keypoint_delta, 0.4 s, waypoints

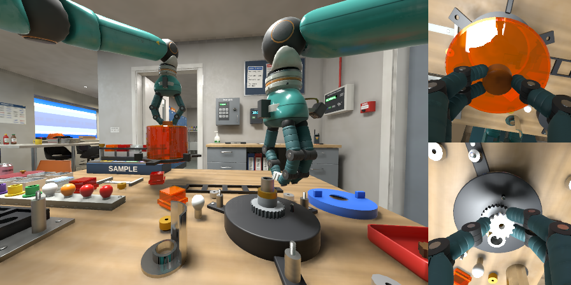R 126 64 262, 1 100 1, 17 1 -99, 17, tips 0 -17 145, 12 15 146, -12 18 147. L -158 -63 496, 0 100 0, 100 0 6, 25, tips 0 21 145, 12 -21 146, -12 -23 147. Base. Camera 164, 0 3 100, 100 0 0

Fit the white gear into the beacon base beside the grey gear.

R518533501503500483498500513t500514495i500492497m500487496 L500500500485499499515499501t500481492i500515495m500516495 B500500500
